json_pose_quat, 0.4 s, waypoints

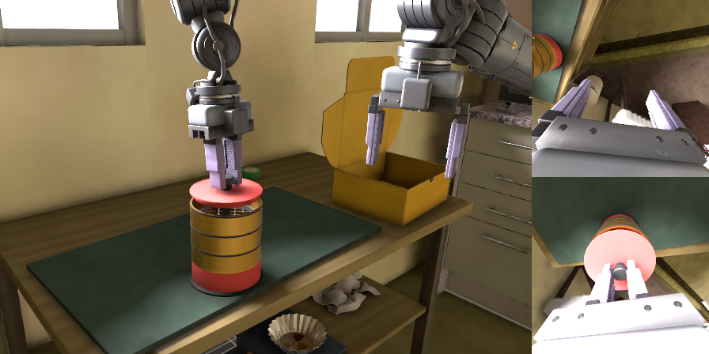R 414 -311 193, 4 12 -99, -95 30 0, 25. L 391 -29 265, 0 0 -100, 0 100 0, 94. Camera 1025 59 444, -85 -41 -33, -45 89 3
{"right": {"position": [0.414, -0.311, 0.193], "rotation": [0.049, -0.590, 0.805, 0.036], "gripper": 0.025}, "left": {"position": [0.391, -0.029, 0.265], "rotation": [0.001, 0.000, 1.000, -0.001], "gripper": 0.094}}

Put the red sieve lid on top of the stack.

{"right": {"position": [0.414, -0.310, 0.189], "rotation": [0.050, -0.591, 0.804, 0.037], "gripper": 0.000}, "left": {"rotation": [0.001, 0.001, 1.000, -0.001]}}
